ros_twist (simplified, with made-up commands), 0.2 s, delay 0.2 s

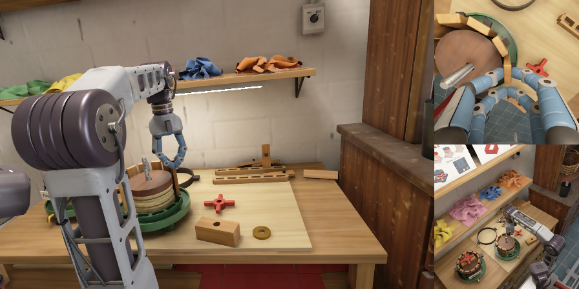R 636 4 189, 1 -1 -100, 50 -87 1, 6, tips 18 -9 146, 18 13 146, -18 6 146, -18 -5 146. Base. Camera -54 -240 458, 94 14 -31, 11 -99 -11

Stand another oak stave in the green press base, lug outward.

twist: {linear: {x: 0.000, y: 0.000, z: -0.035}, angular: {x: 0.00, y: 0.00, z: 0.00}}
gripper: {position: 0.000}
thumb: {thumb_x: 0.000, thumb_y: 0.000, thumb_z: 0.000}
index: {index_x: 0.000, index_y: 0.000, index_z: 0.000}
middle: {middle_x: 0.000, middle_y: 0.000, middle_z: 0.000}
ring: {ring_x: 0.000, ring_y: 0.000, ring_z: 0.000}
cmd_vel: {linear: {x: 0.000, y: 0.000}, angular: {z: 0.00}}
